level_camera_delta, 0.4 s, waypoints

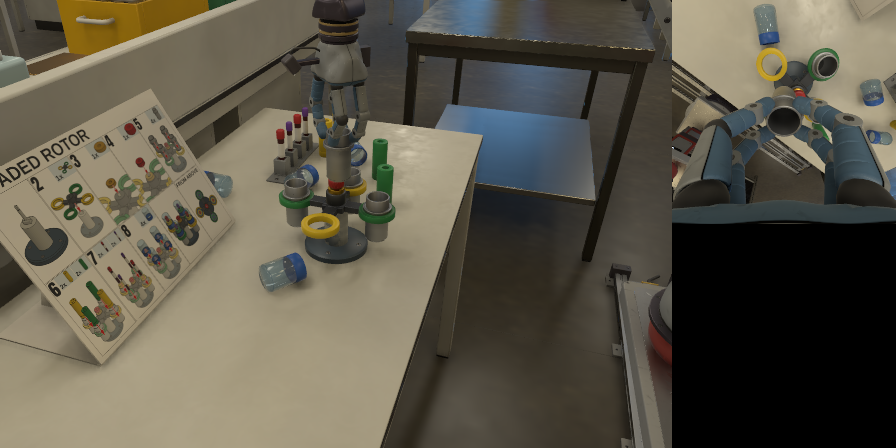R 4 357 871, 0 100 1, -45 0 89, 18, tips 19 -17 145, 18 17 146, -18 18 145, -18 -18 145. Base. Camera 601, 0 52 85, 100 0 0

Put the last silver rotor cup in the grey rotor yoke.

R471544458500500500485t499514495i500479491m500480492r500522491 B500500500
